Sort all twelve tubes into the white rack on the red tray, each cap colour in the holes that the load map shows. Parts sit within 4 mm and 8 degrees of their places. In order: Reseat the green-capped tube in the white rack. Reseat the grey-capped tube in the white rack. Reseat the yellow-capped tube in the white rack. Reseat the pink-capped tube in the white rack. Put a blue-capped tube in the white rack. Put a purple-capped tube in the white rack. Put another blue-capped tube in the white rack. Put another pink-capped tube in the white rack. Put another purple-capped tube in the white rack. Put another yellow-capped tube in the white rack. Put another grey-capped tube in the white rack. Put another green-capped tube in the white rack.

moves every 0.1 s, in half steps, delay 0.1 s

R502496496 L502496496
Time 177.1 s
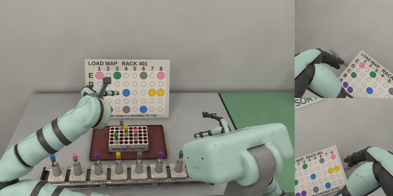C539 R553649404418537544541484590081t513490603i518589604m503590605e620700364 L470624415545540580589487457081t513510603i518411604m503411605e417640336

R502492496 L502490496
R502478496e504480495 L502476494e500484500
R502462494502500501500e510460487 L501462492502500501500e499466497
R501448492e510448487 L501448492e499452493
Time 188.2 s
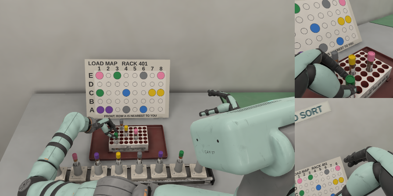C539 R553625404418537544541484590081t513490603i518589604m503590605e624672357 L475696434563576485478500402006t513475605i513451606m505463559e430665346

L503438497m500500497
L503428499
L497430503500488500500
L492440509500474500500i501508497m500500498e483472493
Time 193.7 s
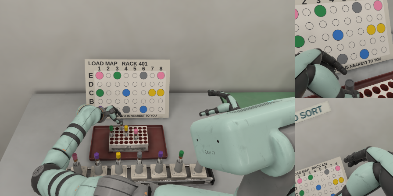C539 R553625404418537544541484590081t513490603i518589604m503590605e624672357 L479695455565575509514500401021t513484604i513437605m505463563e436664356

Lt500496500i500504500
L502496496t500497500i500504500
Lt500496500i500504500
Li500504500
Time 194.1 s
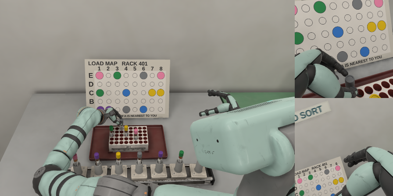C539 R553625404418537544541484590081t513490603i518589604m503590605e624672357 L479697455565575509514500401014t513479604i513442605m505463563e436665356

Lt500497500i500504500
Lt500497500i500504500
Lt500496500i500504500
Li500504500
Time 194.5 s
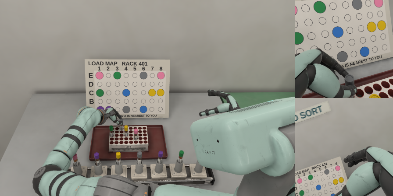C539 R553625404418537544541484590081t513490603i518589604m503590605e624672357 L479697455565575509514500401008t513475604i513446605m505463563e436665356

Lt500496500i500504500
Lt500498499i500503499
Lt501494498i501506498m500500497
L501492498i501506498
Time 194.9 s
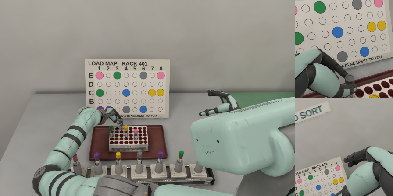C539 R553625404418537544541484590081t513490603i518589604m503590605e624672357 L479697455565575509514500401006t513474604i513448605m505463562e436665356

L501476498t500492498i501507498
L503456497m500500497
L503440497
L503430497t501493498m500500497
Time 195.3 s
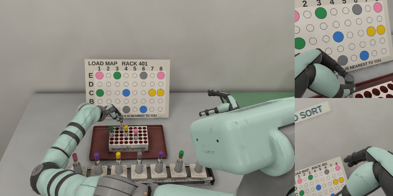C539 R553625404418537544541484590081t513490603i518589604m503590605e624672357 L479691455565575509514500401005t512473604i513449605m505463559e435663356

L510432498m500500497
L522442499
L545460502
L563478501m500500498e522508525
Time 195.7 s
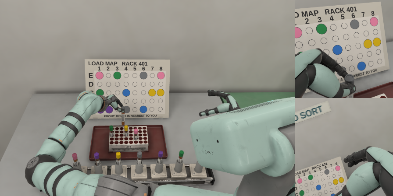C539 R553625404418537544541484590081t513490603i518589604m503590605e624672357 L482678455565575509514500401004t512473604i513448605m505463556e432656358

L563502501
L552520501
L530528500
L512528498
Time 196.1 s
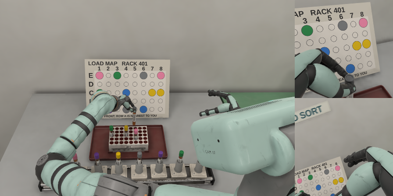C539 R553625404418537544541484590081t513490603i518589604m503590605e624672357 L494680456565575509514500401004t512473604i513448605m505463554e437659362

L502516496
hold
hold
hold
L503502497
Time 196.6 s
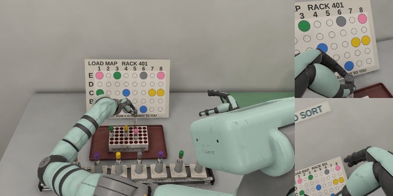C539 R553625404418537544541484590081t513490603i518589604m503590605e624672357 L495684456565575509514500401004t512473604i513448605m505463554e439662362

L502506494503500499500
L502510496
L502512496
L502508496
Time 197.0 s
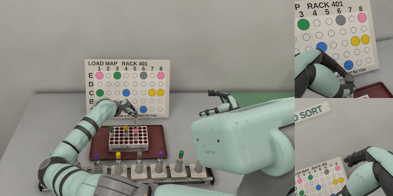C539 R553625404418537544541484590081t513490603i518589604m503590605e624672357 L495686456566575510514501401004t512473604i513448605m505463554e439663361

hold
hold
hold
L501508498
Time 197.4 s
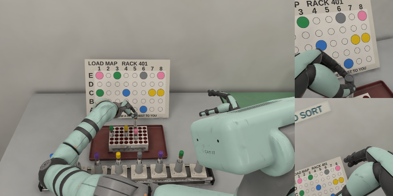C539 R553625404418537544541484590081t513490603i518589604m503590605e624672357 L495687456566575510514501401004t512473604i513448605m505463554e439664361

L501522498
L501528498
L502528496
L502524496
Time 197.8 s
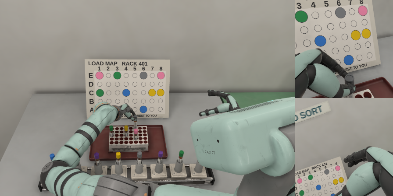C539 R553625404418537544541484590081t513490603i518589604m503590605e624672357 L495693456566575510514501401004t512473604i513448605m505463554e440666360

L503516497
L503506499
L501500498
hold
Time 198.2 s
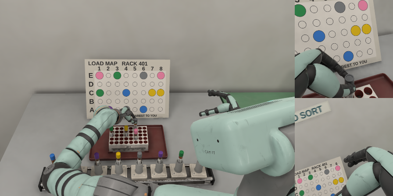C539 R553625404418537544541484590081t513490603i518589604m503590605e624672357 L495696456566575510514501401004t512473604i513448605m505463554e441668360

hold
L502498496t501495499i501505499
L502500496t500498500i500502500
Lt500501500i500499500
L503498499t500501500
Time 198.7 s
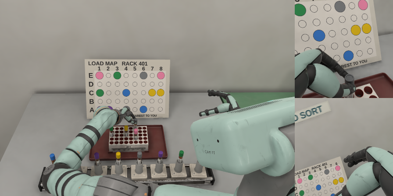C539 R553625404418537544541484590081t513490603i518589604m503590605e624672357 L495697456566575510514501401005t512473604i513448606m505463554e441668360

Lt500502500i500498500
L501492498t500503500i500498500
L500472496t500506500i500494500m500500501
L499454493t500509500i500491500m500500502
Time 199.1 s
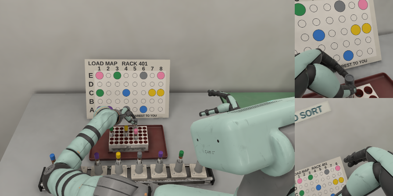C539 R553625404418537544541484590081t513490603i518589604m503590605e624672357 L495697456566575510514501401008t512475604i513446606m505463554e441668360

L487452479m500501506
L474462465499500502500m500501506
L463484454t501503500m500500505
L461504450499502502500m500500503
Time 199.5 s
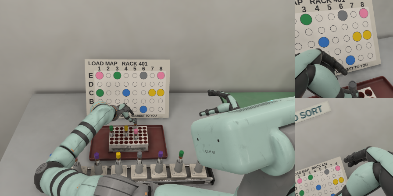C539 R553625404418537544541484590081t513490603i518589604m503590605e624672357 L492688452565575510515501401020t512483604i513437606m505464559e436663357

L471518466
L487524484497500501500
L498516495
hold
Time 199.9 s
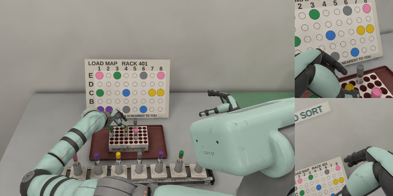C539 R553625404418537544541484590081t513490603i518589604m503590605e624672357 L485692445564576509514500401022t513485604i513437606m505464562e431663350

L502498496
hold
L502498496t500497500i500504500
L501512498t500495500i500506500
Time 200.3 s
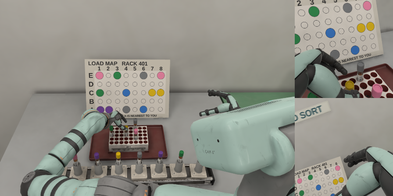C539 R553625404418537544541484590081t513490603i518589604m503590605e624672357 L485693445564576509514500401022t513485604i513437606m505464562e431663349

L501524498i500506500
L503518499t500495500i500506500
Lt500496500i500506500
Lt499496500i500506500
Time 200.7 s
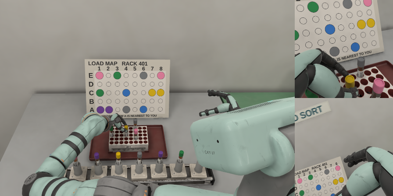C539 R553625404418537544541484590081t513490603i518589604m503590605e624672357 L485697445564576509514500401014t513480604i513443606m505464562e432665349

L502496496t499496500i500507500
Lt500496500i501507500
Lt500496500i501507500
Lt501497499i501505498
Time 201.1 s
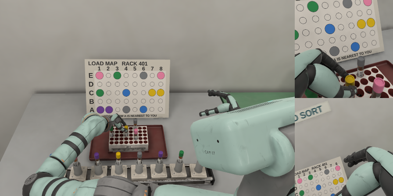C539 R553625404418537544541484590081t513490603i518589604m503590605e624672357 L485697445564576509514500401007t512476605i513450606m506464562e432665349

Lt501493498i501508496m500500498
Lt501492497m500500497
Lt501489497i501509497
L502492496t501490498m500500497
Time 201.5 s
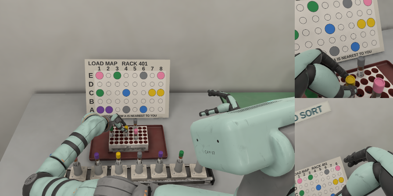C539 R553625404418537544541484590081t513490603i518589604m503590605e624672357 L485697445564576509514500401006t513476604i513452605m506464560e432665349

L502474496m500500497
L501454498
L503438499
L503426497m500500497
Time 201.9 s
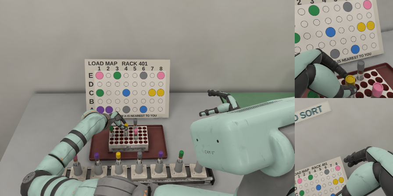C539 R553625404418537544541484590081t513490603i518589604m503590605e624672357 L485692445564576509514500401005t513475605i513451606m506464557e431662350

L506414496
L512410498e491462516
L520420500
L529434499m500499499
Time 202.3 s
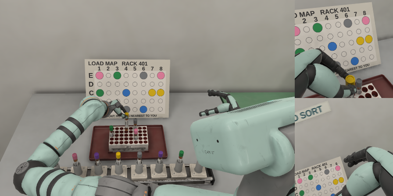C539 R553625404418537544541484590081t513490603i518589604m503590605e624672357 L486675445564576509514500401005t513475605i513451606m506464554e428654352

L542452499
L552470501
L562490503
L565508502
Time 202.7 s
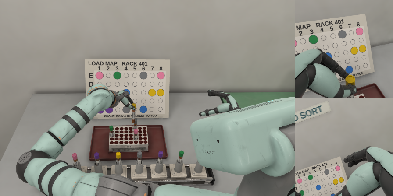C539 R553625404418537544541484590081t513490603i518589604m503590605e624672357 L494665445564576509514500401006t513475605i513451606m506463553e429650358

L553526499
L536544498
L519558497
L505564498
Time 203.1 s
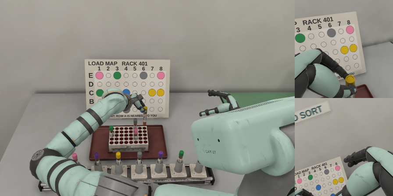C539 R553625404418537544541484590081t513490603i518589604m503590605e624672357 L505671446564576509514500401006t513475605i513451606m506463553e435655362

L501552498
L502536496
L503518497
hold
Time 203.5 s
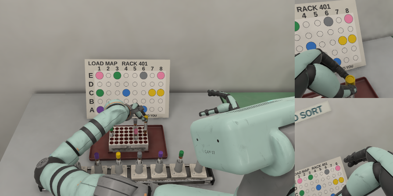C539 R553625404418537544541484590081t513490603i518589604m503590605e624672357 L506683446564576509514500401006t513475605i513451606m506463553e437662360

hold
hold
L500500500498500499500
L499506502496500500500
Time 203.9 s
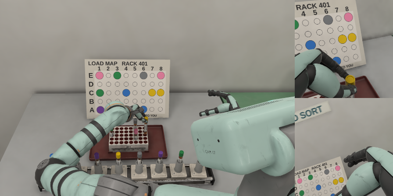C539 R553625404418537544541484590081t513490603i518589604m503590605e624672357 L506684446564576509514500401006t513475605i513451606m506463553e437662360

L500510500
L501512498
L503508497
hold
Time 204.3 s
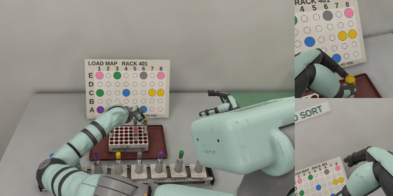C539 R553625404418537544541484590081t513490603i518589604m503590605e624672357 L506687447564576507514498401006t513475605i513451606m506463553e438663360

L501496498
hold
L501498498
L502510496
L502522496
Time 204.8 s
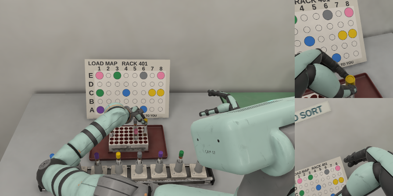C539 R553625404418537544541484590081t513490603i518589604m503590605e624672357 L506688447564576507514498401006t513475605i513451606m506463553e438663360

L503526497
L501528498
L501524498
L502516496
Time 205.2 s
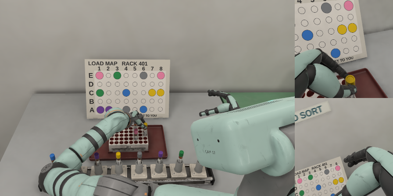C539 R553625404418537544541484590081t513490603i518589604m503590605e624672357 L506694447564576507514498401006t513475605i513451606m506463553e439666359

L502508496
hold
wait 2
L503498499t501496499i501505499
L503500499t499500500i500501500
